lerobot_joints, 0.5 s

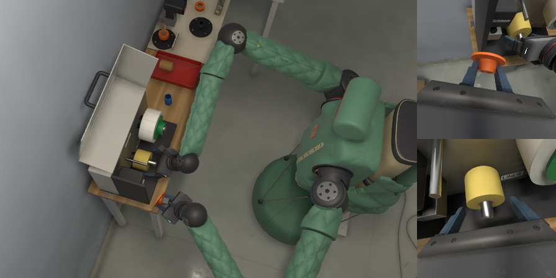R joints 115 1 -113 97 -116 74 108, 789 243 63, 73 -5 -68, -6 -100 0, 100. L joints 65 80 -48 126 -100 67 23, 690 408 137, 61 -26 -74, -39 -92 0, 37. Torso joints 471. Base. Camera 538 778 1768, 3 -38 -93, -97 -22 6
{"right_j1.pos": 114.9, "right_j2.pos": 0.5, "right_j3.pos": -112.9, "right_j4.pos": 97.3, "right_j5.pos": -115.9, "right_j6.pos": 74.3, "right_j7.pos": 107.9, "right_grip.pos": 91, "left_j1.pos": 65.1, "left_j2.pos": 80.1, "left_j3.pos": -48.4, "left_j4.pos": 125.9, "left_j5.pos": -99.6, "left_j6.pos": 67.0, "left_j7.pos": 22.9, "left_grip.pos": 33, "t1.pos": 470.5, "forward.pos": 0.0, "left.pos": 0.0, "turn_left.pos": 0.0}

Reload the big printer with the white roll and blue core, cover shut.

{"right_j1.pos": 113.6, "right_j2.pos": 0.5, "right_j3.pos": -113.7, "right_j4.pos": 93.7, "right_j5.pos": -116.5, "right_j6.pos": 72.2, "right_j7.pos": 105.4, "right_grip.pos": 91, "left_j1.pos": 65.1, "left_j2.pos": 80.2, "left_j3.pos": -48.4, "left_j4.pos": 125.9, "left_j5.pos": -99.6, "left_j6.pos": 67.0, "left_j7.pos": 23.0, "left_grip.pos": 24, "t1.pos": 470.5, "forward.pos": 0.0, "left.pos": -0.1, "turn_left.pos": 0.0}
